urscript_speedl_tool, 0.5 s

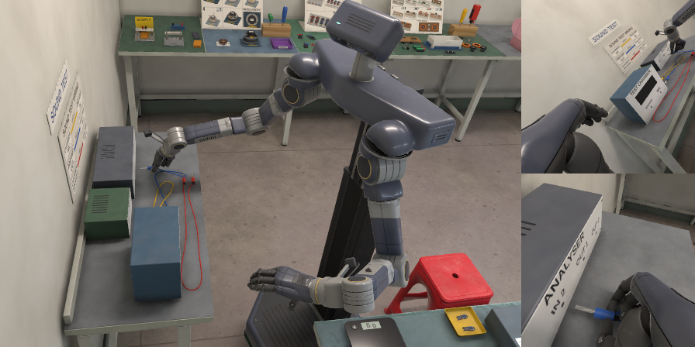R -331 1168 1440, -41 87 -27, -10 25 96, 2, tips 17 34 106, 18 58 108, 6 44 63, -10 43 56, -22 42 51. L 118 942 711, -39 90 19, 81 44 -39, 96, tips 15 12 123, 21 -106 124, 4 -106 125, -13 -107 122, -28 -104 102. Base. Camera 1198, 6 62 78, 100 -9 0

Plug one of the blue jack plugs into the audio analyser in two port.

speedl(in_tool([0.005, 0.003, 0.013, 0.00, 0.00, 0.01]), a=5) # right
rq_move(255) # right
set_thumb([0.002, 0.002, 0.001]) # right
set_index([0.000, 0.000, 0.000]) # right
set_middle([0.000, 0.002, -0.002]) # right
set_ring([0.000, 0.000, 0.000]) # right
set_little([0.000, 0.000, 0.000]) # right
speedl(in_tool([0.000, 0.000, 0.000, 0.00, 0.00, 0.00]), a=5) # left
rq_move(0) # left
set_thumb([0.000, 0.000, 0.000]) # left
set_index([0.000, 0.000, 0.000]) # left
set_middle([0.000, 0.000, 0.000]) # left
set_ring([0.000, 0.000, 0.000]) # left
set_little([0.000, 0.000, 0.000]) # left
set_base([0.000, 0.000, 0.000])
